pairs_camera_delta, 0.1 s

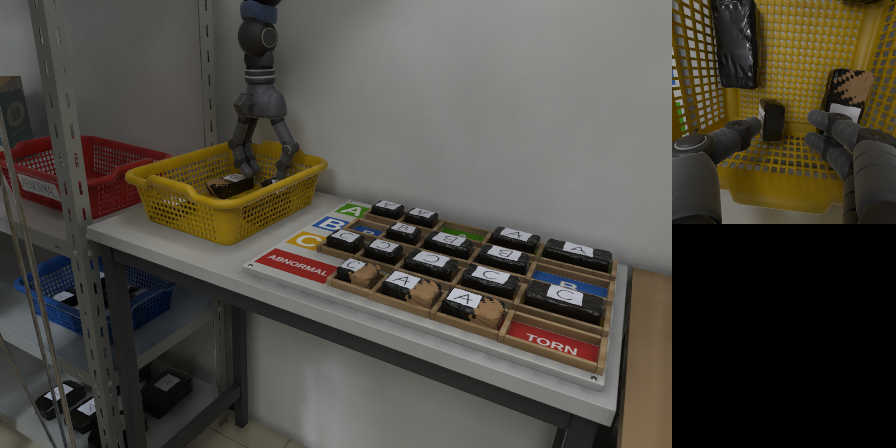R -149 -117 1117, 1 93 36, -87 -17 46, 54, tips 0 -39 177, 15 37 178, -15 38 178. Base. Camera 398, 5 -92 -39

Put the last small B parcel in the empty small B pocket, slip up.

position x=+10 y=-7 z=-9 rotation rx=+1.3 ry=-1.1 rz=+2.7 grip=-4 thumb thumb_x=+0 thumb_y=+4 thumb_z=-1 index index_x=+0 index_y=-2 index_z=-1 middle middle_x=+0 middle_y=-2 middle_z=-1
